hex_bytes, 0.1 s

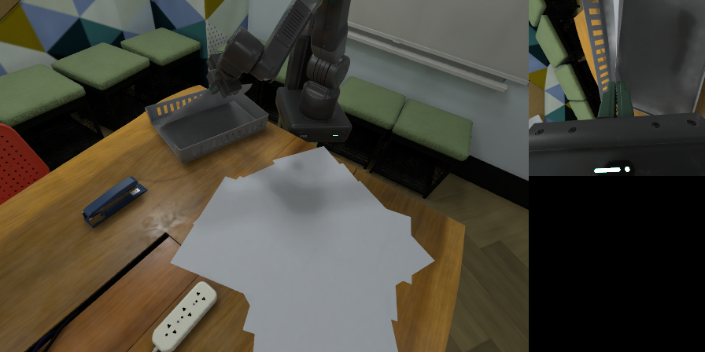R -112 439 737, -39 78 49, 49 62 -61, 2. Camera 1370, 8 74 66, 99 -10 0

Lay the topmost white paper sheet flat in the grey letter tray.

8018D48487B47FF7FEFFF
